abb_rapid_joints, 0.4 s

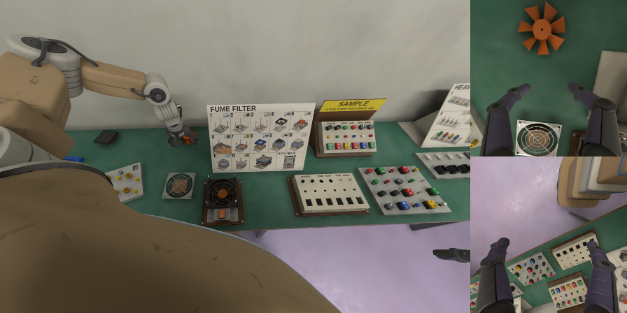R joints 148 59 -130 135 -79 27 68, 271 -363 312, 0 0 -100, 0 100 0, 126, tips 0 -74 146, 0 74 147. L joints 91 60 -121 98 -56 -14 -106, 377 454 82, 15 11 -98, 61 -79 0, 62, tips 0 40 146, 0 -38 147. Torso joints 585. Base. Head 28 55. Camera 79 35 644, 50 27 -82, 47 -88 0
T_ROB_R: MoveAbsJ [147.9,59.1,-130.2,135.0,-79.3,26.7,68.4], vmax, fine, tool0;
T_ROB_R: g_MoveTo 126.1;
T_ROB_R: Set_thumb [0.0,-74.4,146.1];
T_ROB_R: Set_index [0.0,73.7,146.7];
T_ROB_L: MoveAbsJ [91.2,59.7,-121.3,98.1,-56.4,-14.0,-105.7], vmax, fine, tool0;
T_ROB_L: g_MoveTo 62.1;
T_ROB_L: Set_thumb [0.0,40.5,146.4];
T_ROB_L: Set_index [0.0,-38.3,146.9];
Set_torso [585.0];
Set_base [0.0,0.0,0.0];
Set_head [28.1,55.0];

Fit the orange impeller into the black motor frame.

T_ROB_R: MoveAbsJ [148.0,59.2,-130.2,135.3,-79.4,26.8,68.6], vmax, fine, tool0;
T_ROB_R: Set_index [0.0,73.6,146.8];
T_ROB_L: MoveAbsJ [86.5,49.3,-121.8,63.1,-52.3,5.6,-121.5], vmax, fine, tool0;
T_ROB_L: g_MoveTo 60.3;
T_ROB_L: Set_thumb [0.0,39.6,146.4];
T_ROB_L: Set_index [0.0,-37.8,146.9];
Set_base [0.0,0.1,0.0];
